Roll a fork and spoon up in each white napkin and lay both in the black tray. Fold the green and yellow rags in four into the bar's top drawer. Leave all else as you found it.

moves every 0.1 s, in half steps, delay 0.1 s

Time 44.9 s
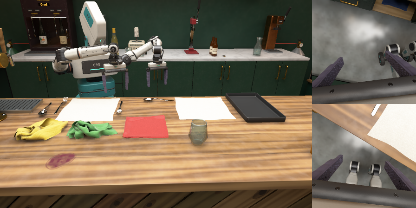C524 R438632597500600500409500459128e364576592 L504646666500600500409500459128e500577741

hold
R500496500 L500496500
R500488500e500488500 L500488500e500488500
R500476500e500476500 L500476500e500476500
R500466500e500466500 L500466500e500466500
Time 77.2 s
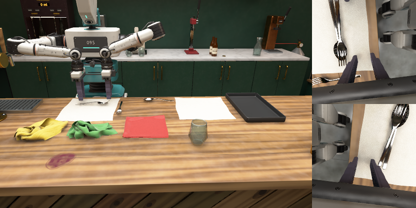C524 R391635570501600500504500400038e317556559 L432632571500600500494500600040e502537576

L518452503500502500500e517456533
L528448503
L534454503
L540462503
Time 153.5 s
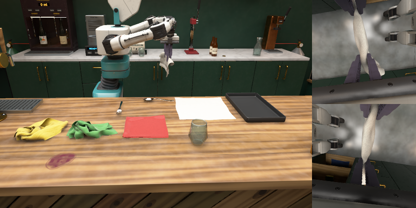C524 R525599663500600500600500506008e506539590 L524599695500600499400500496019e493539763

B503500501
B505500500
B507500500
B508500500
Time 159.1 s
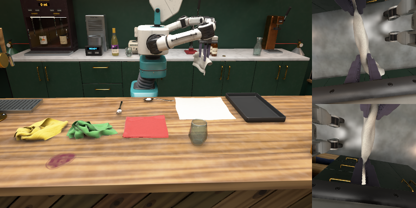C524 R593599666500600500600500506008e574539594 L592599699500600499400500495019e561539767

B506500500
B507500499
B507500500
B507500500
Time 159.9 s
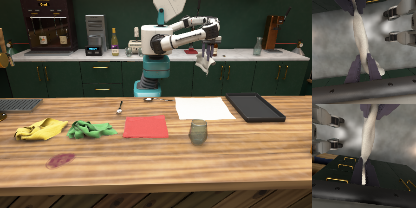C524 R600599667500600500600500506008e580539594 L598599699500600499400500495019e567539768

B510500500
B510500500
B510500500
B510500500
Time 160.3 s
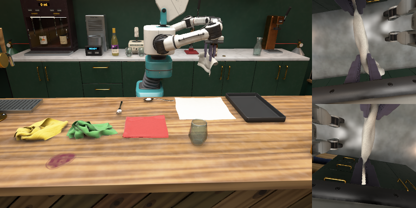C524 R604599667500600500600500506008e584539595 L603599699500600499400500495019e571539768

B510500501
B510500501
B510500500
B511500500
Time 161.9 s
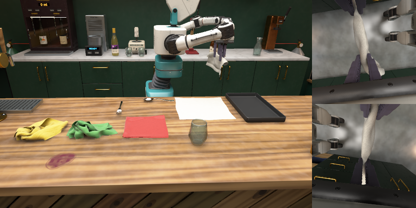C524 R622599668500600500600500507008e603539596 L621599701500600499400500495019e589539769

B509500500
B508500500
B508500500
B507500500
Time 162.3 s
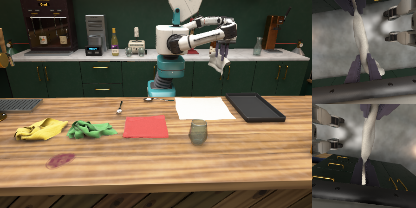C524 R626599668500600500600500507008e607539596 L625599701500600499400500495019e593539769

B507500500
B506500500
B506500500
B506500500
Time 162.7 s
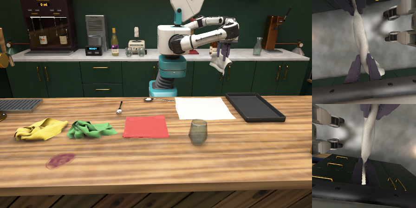C524 R629599668500600500600500507008e610539596 L628599701500600499400500495019e596539769

B505500500
B504500500
B503500500
B503500500
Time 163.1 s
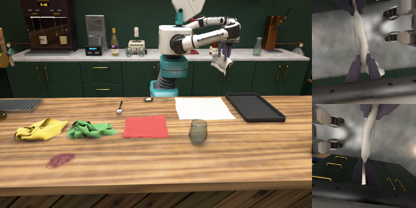C524 R631599669500600500600500507008e612539596 L630599701500600499400500495019e598539769

B503500500
hold
hold
B501500500
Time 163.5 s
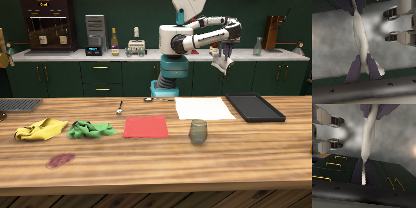C524 R632599669500600500600500507008e613539596 L631599701500600499400500495019e600539769

hold
B502500501
B503500501
B505500500
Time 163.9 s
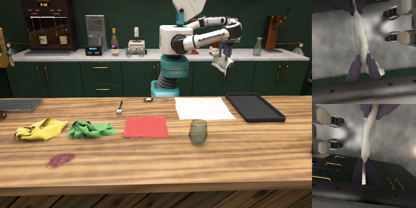C524 R633599669500600500600500507008e614539596 L631599701500600499400500495019e600539769

B506500499
B507500500
B508500500
B509500500
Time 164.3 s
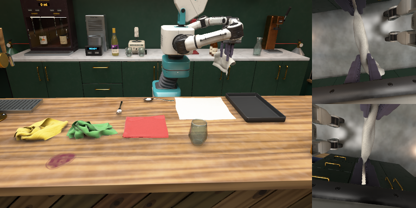C524 R636599669500600500600500507008e616539597 L634599701500600499400500495019e602539770

B510500500
B510500500
B510500500
B510500500
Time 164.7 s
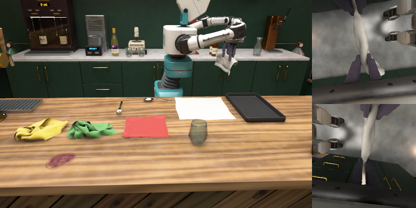C524 R640599669500600500600500507008e620539597 L639599702500600499400500495019e607539770

B509500500
B508500500
B508500500
B507500500
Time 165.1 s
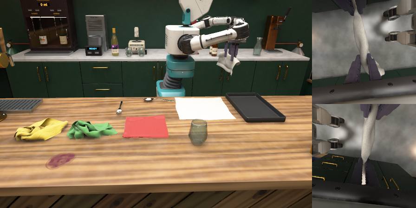C524 R644599669500600500600500507008e624539597 L642599702500600499400500495019e611539770

B505500501
B503500501
B502500500
hold
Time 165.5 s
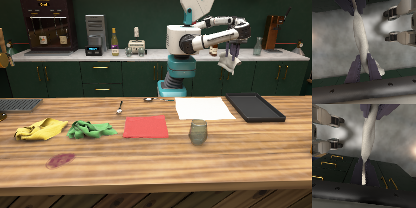C524 R646599670500600500600500507008e627539597 L644599702500600499400500495019e613539770

B501500500
B503500500
B504500500
B506500500
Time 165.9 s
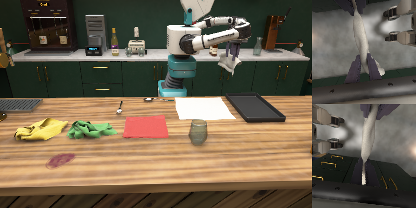C524 R647599670500600500600500507008e628539597 L645598702500600499400500495019e614539770

B507500500
B508500500
B509500500
B510500500
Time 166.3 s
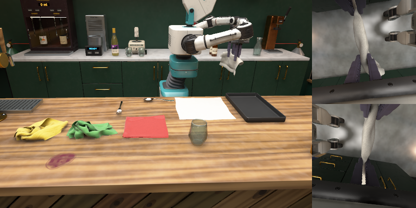C524 R650599670500600500600500507008e631539597 L649599702500600499400500495019e617539770

B510500500
B510500500
B510500500
B509500500
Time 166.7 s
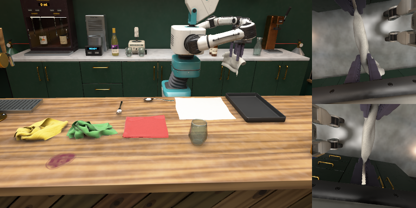C524 R655599670500600500600500507008e635539598 L653599703500600499400500495019e621539771

B508500500
B507500500
B506500500
B505500500
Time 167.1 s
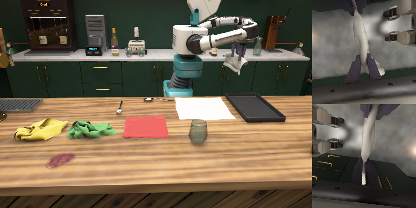C524 R658599670500600500600500507008e639539598 L657599703500600499400500495019e625539771

B504500500
hold
hold
B501500500
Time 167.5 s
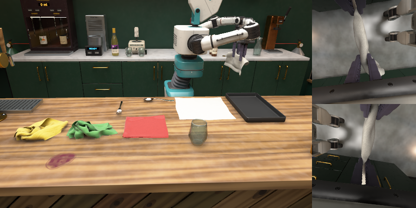C524 R660599670500600500600500507008e641539598 L658599703500600499400500495019e627539771

B503500500
B505500500
B507500500
B508500500
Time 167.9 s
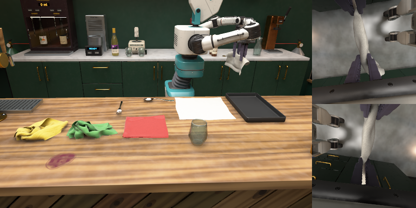C524 R661599670500600500600500507008e642539598 L659599703500600499400500495019e628539771

B508500500
B509500500
B510500501
B510500501
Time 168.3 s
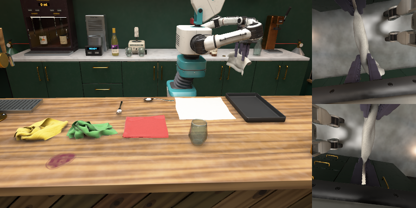C524 R665599671500600500600500507008e645539598 L663598703500600499400500495019e632539771

B510500500
B509500500
B509500500
B508500500
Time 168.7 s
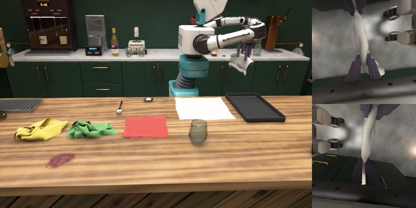C524 R669599671500600500600500507008e650539599 L668599703500600499400500495019e636539772

B507500500
B506500500
B504500500
B503500500
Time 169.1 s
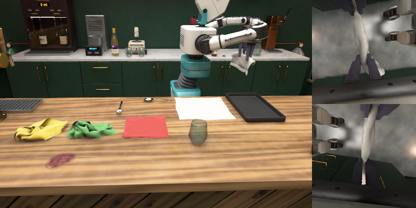C524 R672599671500600500600500507008e653539599 L671599704500600499400500495019e639539772

hold
B500500499
B500500497
B501500494
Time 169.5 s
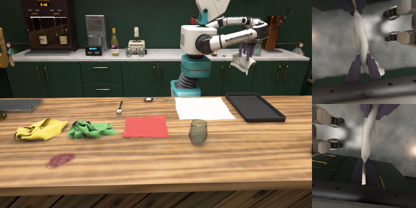C524 R673599671500600500600500507008e654539599 L671599703500600499400500495019e640539772

B502500492
B502500490
B502500488
B503500486
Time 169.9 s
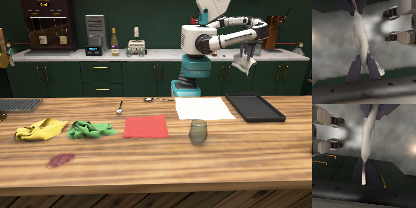C524 R673599668500600500600500504008e653539597 L673599701500600499400500498019e643539770

B503500485
B503500484
B503500483
B503500484
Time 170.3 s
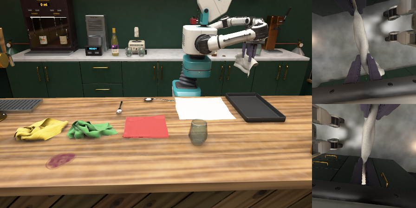C524 R674599663500600500600500499008e650539593 L675599696500600499400500503019e648539766

B503500484
B503500485
B502500486
B502500488
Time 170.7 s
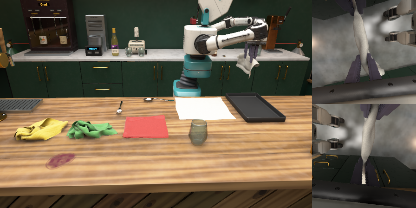C524 R675599658500600500600500494008e647539589 L677599690500600499400500507019e654539762

B502500490
B502500492
B501500494
B500500496
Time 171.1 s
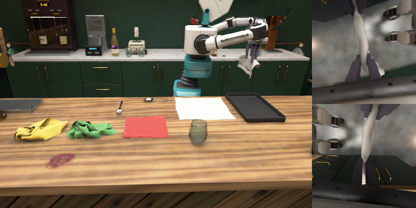C524 R675599655500600500600500491008e645539586 L679599687500600499401500510019e658539759

hold
B501500498
B501500496
B501500493
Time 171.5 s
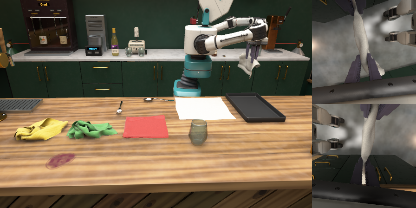C524 R675599654500600500600500491008e645539586 L679599686500600499401500511019e659539759

B502500491
B503500489
B503500487
B502500485
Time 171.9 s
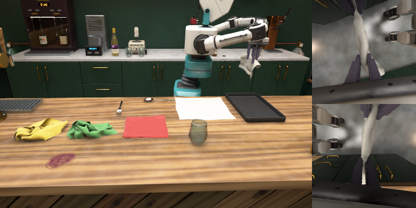C524 R675599651500600500599500488008e643539584 L680599683500600499401500514019e662539756

B502500484
B503500484
B503500484
B503500484
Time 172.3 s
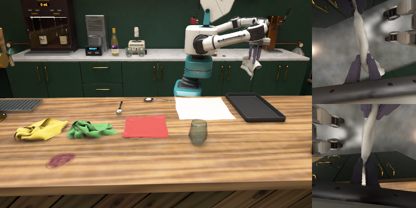C524 R675599645500600500599500483008e640539580 L681599677500600499402500519019e667539751

B503500484
B503500485
B503500487
B502500489
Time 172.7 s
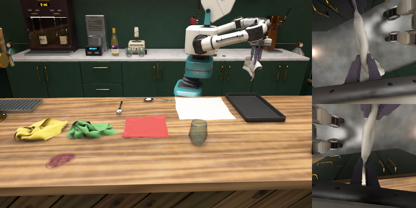C524 R675599640500600500598500478008e636539576 L683599672500600499403500524019e672539746

B501500491
B501500493
B501500496
hold
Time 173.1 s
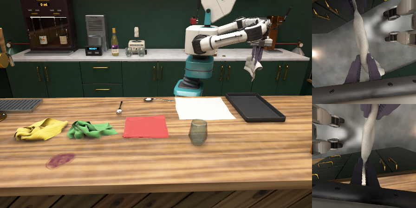C524 R674599637500600500597500476008e634539575 L683598669500600499403500526019e674539743

B500500499
B501500496
B501500493
B502500491
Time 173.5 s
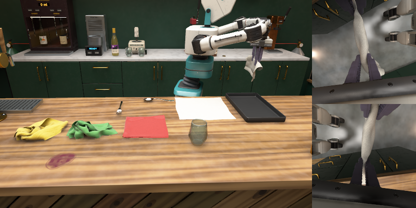C524 R674599636500600500597500475008e634539574 L683598668500600499404500527019e675539743

B502500490
B502500488
B503500486
B503500484
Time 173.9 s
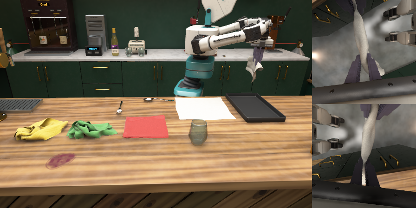C524 R674599633500600500596500471008e631539572 L684599664499600499405500530019e678539739

B503500483
B503500484
B503500484
B503500485
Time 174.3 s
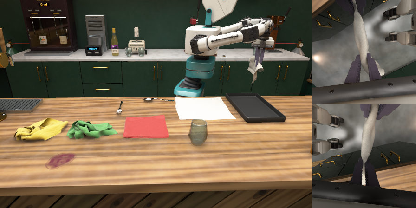C524 R673599627500600500594500467008e627539569 L685599658499600499406500535019e683539733

B503500486
B502500487
B502500488
B502500491
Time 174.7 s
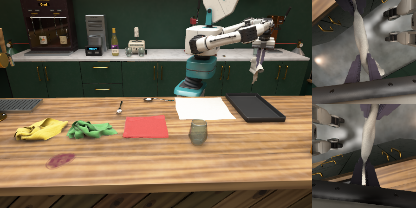C524 R672599623500600500593500463008e624539566 L685599653499600499408500539019e686539728

B501500494
B500500496
hold
B501500498
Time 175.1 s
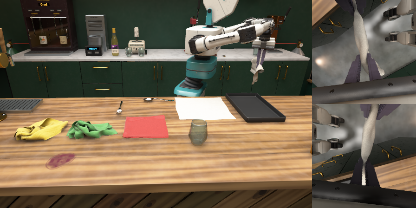C524 R671599621500600500592500461008e622539565 L685599651499600499409500541019e688539726

B501500496
B501500494
B501500492
B502500489
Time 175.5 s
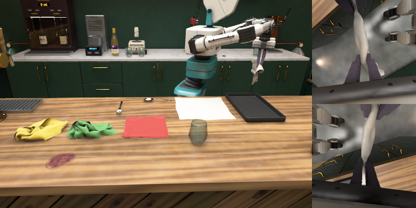C524 R671599619500600500592500460008e621539564 L685599649499600499409500542019e689539724

B503500487
B503500486
B503500485
B503500484
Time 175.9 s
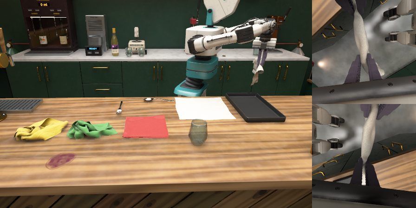C524 R670599615500600500590500456008e618539562 L685599644499600499411500546019e692539720

B503500483
B503500483
B503500484
B503500486
